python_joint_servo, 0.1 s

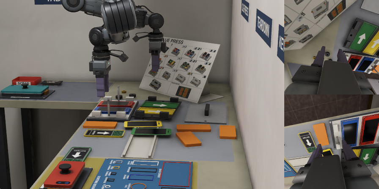R joints 21 28 -106 112 -52 -74 -24, 25 -76 123, 0 0 -100, 0 100 0, 66. L joints -39 -9 12 119 -6 -80 -10, 193 283 143, 0 0 -100, -1 -100 0, 43. Torso joints 765. Base. Camera 380 -1779 556, -12 96 -25, 99 12 -1
right.servo_j([0.362, 0.482, -1.845, 1.952, -0.916, -1.290, -0.423])
right.gripper.move(0.066)
left.servo_j([-0.678, -0.152, 0.209, 2.085, -0.097, -1.392, -0.172])
left.gripper.move(0.043)
torso.move(0.765)
base.move(0.000, 0.000, 0.000)

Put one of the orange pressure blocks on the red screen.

right.servo_j([0.537, 0.512, -2.136, 1.929, -0.563, -1.175, -0.543])
left.servo_j([-0.678, -0.151, 0.209, 2.085, -0.096, -1.393, -0.171])
